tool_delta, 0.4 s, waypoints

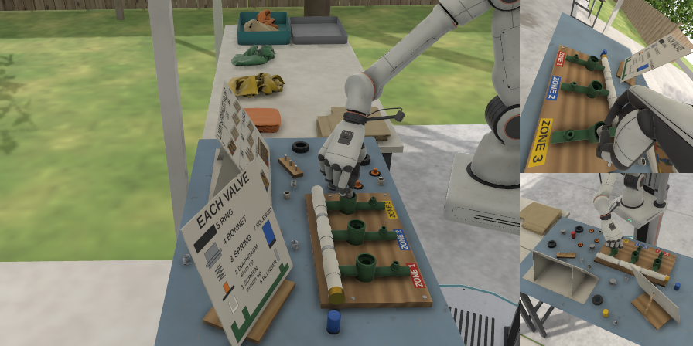R 239 790 1232, 5 100 8, -53 10 -84, 3, tips 24 48 155, 26 82 157, 9 63 94, -14 59 84, -31 58 76. Base. Camera 1723, -1 51 86, 100 1 0

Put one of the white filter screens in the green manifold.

R500501504501499501497t500504498i500496498m500499501r500500500l501499501
